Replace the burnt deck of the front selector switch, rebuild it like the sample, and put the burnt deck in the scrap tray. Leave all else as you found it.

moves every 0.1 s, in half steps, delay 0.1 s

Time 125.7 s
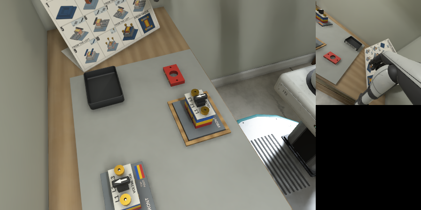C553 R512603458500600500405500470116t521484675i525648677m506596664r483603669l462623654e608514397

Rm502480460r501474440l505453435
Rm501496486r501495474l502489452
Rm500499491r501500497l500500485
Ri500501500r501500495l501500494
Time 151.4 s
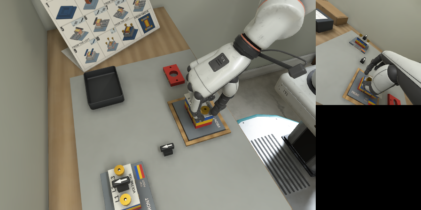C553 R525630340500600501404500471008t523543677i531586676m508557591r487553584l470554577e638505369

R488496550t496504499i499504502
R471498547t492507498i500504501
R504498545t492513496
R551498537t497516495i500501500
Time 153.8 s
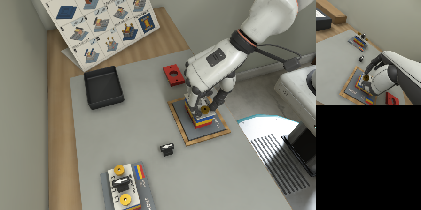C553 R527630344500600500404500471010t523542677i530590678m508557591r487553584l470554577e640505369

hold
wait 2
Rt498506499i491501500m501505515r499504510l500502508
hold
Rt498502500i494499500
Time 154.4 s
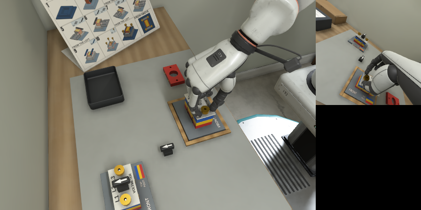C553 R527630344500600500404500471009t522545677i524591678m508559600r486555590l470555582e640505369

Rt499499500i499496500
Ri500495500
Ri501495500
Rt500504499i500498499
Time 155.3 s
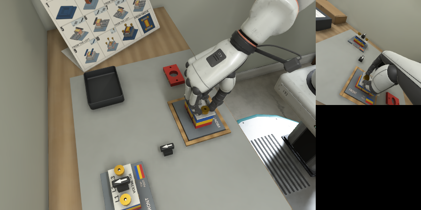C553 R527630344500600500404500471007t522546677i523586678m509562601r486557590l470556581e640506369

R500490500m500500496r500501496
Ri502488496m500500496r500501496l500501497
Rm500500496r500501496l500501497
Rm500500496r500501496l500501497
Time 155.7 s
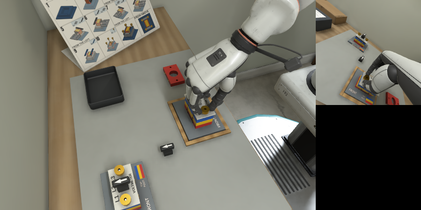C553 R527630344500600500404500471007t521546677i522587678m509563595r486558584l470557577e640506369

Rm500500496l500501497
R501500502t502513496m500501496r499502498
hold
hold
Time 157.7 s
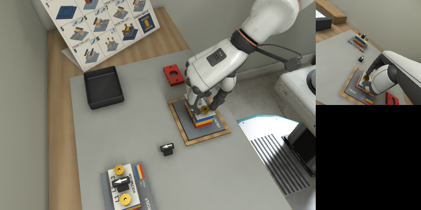C553 R527630344500600500404500471014t521542677i522592678m509563594r486559583l468559576e640506369

Rr500496506l501498505
Rm499500507r500498505
Rl500500502
R500500500500498500500m500500503r500500503l500500502
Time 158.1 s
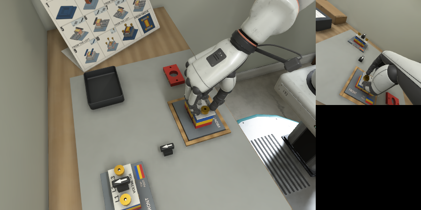C553 R527630344500600500404500471014t521542677i522592678m509562604r486556591l469557582e640506369

R500504500r500501502l501500502
R500508503r500501502l501499502
hold
hold
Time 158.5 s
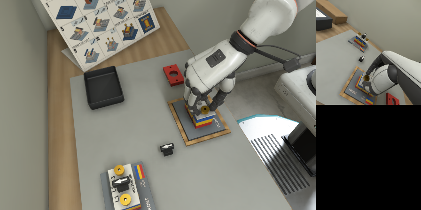C553 R526631344500600500405500470013t521542677i522591678m509562605r486557593l470556584e639505369

Rt500502500i500501500m499497499r500498500l501498499
Rt500503500i502499500m499499497r499500497l500500497
Rt501504499r499500497
Rt501505499m499499497r500500497l500500497
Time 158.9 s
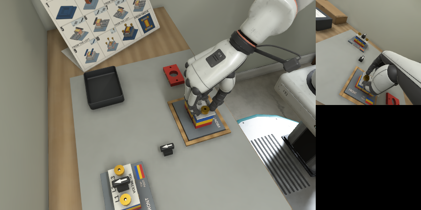C553 R526631344500600500405500470011t522543677i523591678m508560603r486556591l470555582e639505369

R502504499t500504499i501499499m499500497r500500497
Rt500503499i502500499m499500497r500500497l501499498
Rt500502500i502500500m500500497r500500497
R500502500t500501500m500500497r500499498l501499498
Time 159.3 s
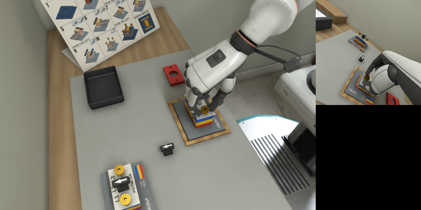C553 R527631344500600500405500470009t521545676i525590677m507560600r486555588l470555580e639505369

Rt500499501i502500501m500500497r500499498
Rt499497501m500500497r500499498l501499498
Rt499496500m500499497r500499498
Ri501500500r500499498
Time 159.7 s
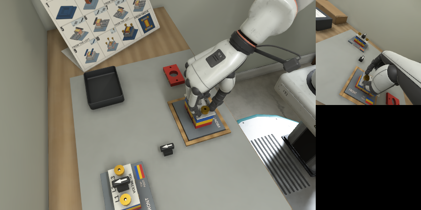C553 R526631344500600500405500470010t521543677i528589678m507560595r486554585l470553577e639505369

Rt500496500m500499498
R501502504t500498500i504501500m500498496
R493498528t500501500i504501500
R489496551t501503500i505501500
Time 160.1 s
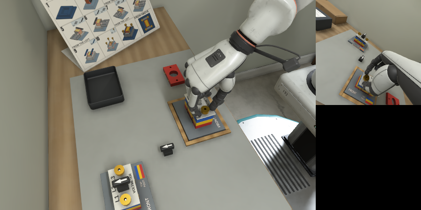C553 R526631347500600500405500470012t521541677i531590678m508558591r486553584l470553577e639505369

R507496545i501501500
R528498524t500501500i498500500
R524498505
Ri498499500
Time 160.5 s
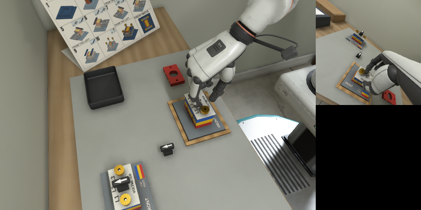C553 R529630353500600500405499470010t521543677i531591678m508557591r486553584l470553577e643506368

Ri498497500
Ri498495499
Ri498495499
R502498503i500497499
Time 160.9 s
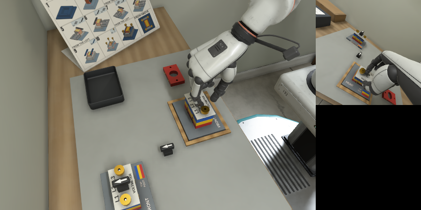C553 R529630352500600500405500470008t521543677i528587678m508557591r486553584l470553577e643506368

R502500499i501501500
R493500475i501503501
R493500455i501504501
R516500448i503506501
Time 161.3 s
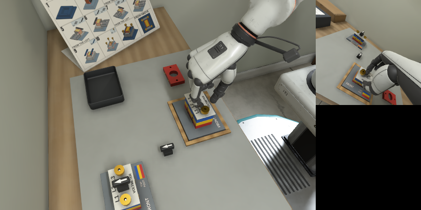C553 R527630348500600500405500470011t521543677i529593679m508557591r486553584l470553577e641506369

R525502453i504500500
R485498457i502494498
R449498466i499493498
R466500505i498497499
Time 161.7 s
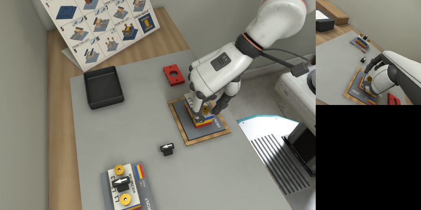C553 R525630339500600501405501470010t522542677i532589677m508557591r486553584l470553577e637505369

R493498540i498500501
R482496552t496505499
R474498545t495511498
R515500543t499515497
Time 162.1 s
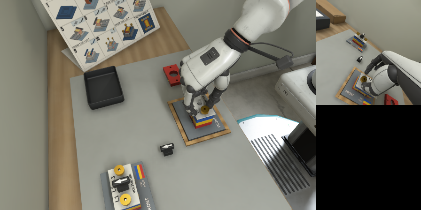C553 R522630348500600500405500470009t520543677i530589678m508557591r486553584l470553577e635505368

R554498532t501508499
R536496495t499500500
R508500461t501494501
R516504452t500493501i500498499
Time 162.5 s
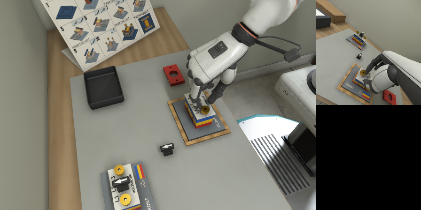C553 R528630348499600500405499470006t521548676i530594679m508557591r486553584l470553577e642506369

R523502455i500493497
R485500457500500500500t500497501i500491497
R450500468i500490497
R466500505i500500501
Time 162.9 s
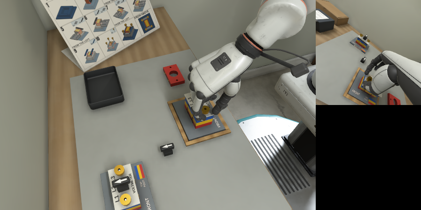C553 R525630339500600501405500470008t521542677i530584676m508557591r486553584l470553577e637505369

R499498541i500504502
R508496554t496505498i500505502
R502498539t496510497
R507500502t499506498i500502500
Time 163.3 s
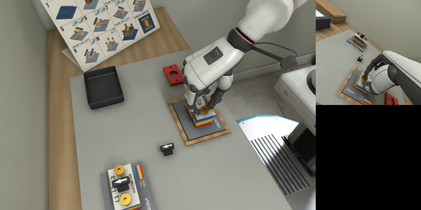C553 R525630348500600500405500470007t521545676i530589678m508557591r486553584l470553577e639505369

R511500479t500499500i500501500
R508500481t501496501
Rt501495502
hold
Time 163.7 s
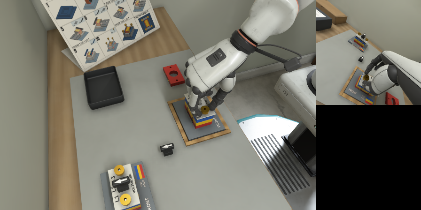C553 R526630344500600500405500470011t521542677i530590678m508557591r486553584l470553577e640505369

Rt500500501
Rt500507499i492502500m501504515r500504510l500502508
Rt500509499i491500500
Ri494499500
Rt500501500i499495500
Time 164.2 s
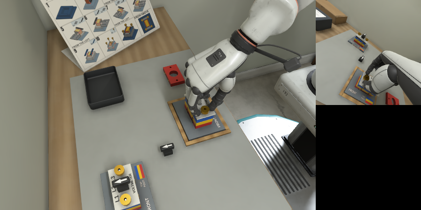C553 R527630344500600500405500470009t521546677i522591678m509561604r486557593l470555584e640505369

Ri500494500
Ri500494500
Rt501507499i501497499r499500499
Rt501512497i501493497m500500496r499500496l500501497
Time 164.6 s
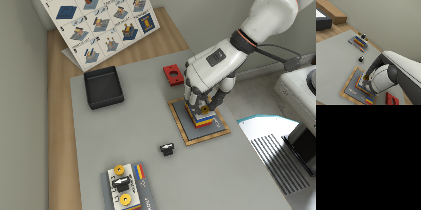C553 R526630344500600500405500470007t521545677i522587679m509561605r486557594l470555585e640505369

Rt502516495i502489496r500500496l501501496
Rm500500495r500500496l501501496
R500496500t501514496m500500495r500500496l501501496
R500492500r500500496
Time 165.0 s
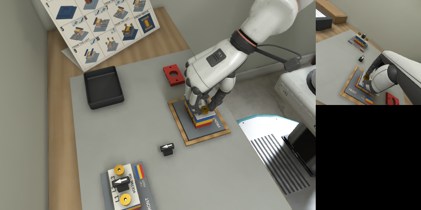C553 R527630345500600500405500470006t521547677i522587678m509562600r486557588l470557579e640506369

R500490500m500500496r500501496l501501497
Ri501488496m500500496r500501496l500501497
hold
Rm500500496r500501496l500501497
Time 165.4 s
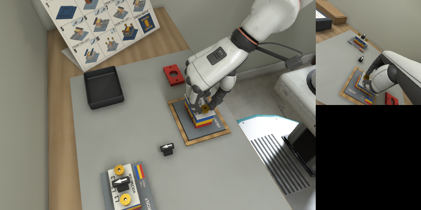C553 R527629344500600500405500470006t521548677i522587678m509562595r486558584l469558576e641506369

hold
R500496500m500501496r499502498l500501498
R500486500
R494476499m500501498r499502499
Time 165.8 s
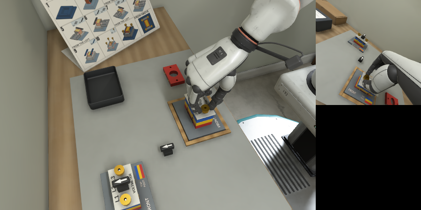C553 R527628344500600500405500470006t521548677i522587678m509563590r486559581l469559573e642506369

R479470496
R457468490
R433480481
R412494477
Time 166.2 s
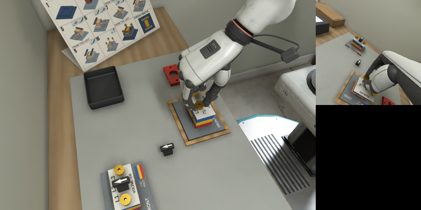C553 R518622342500600500405500470006t521548677i522587678m509564589r485560580l469559573e635505368

R406508476
R412522477
R431546479
R452566486
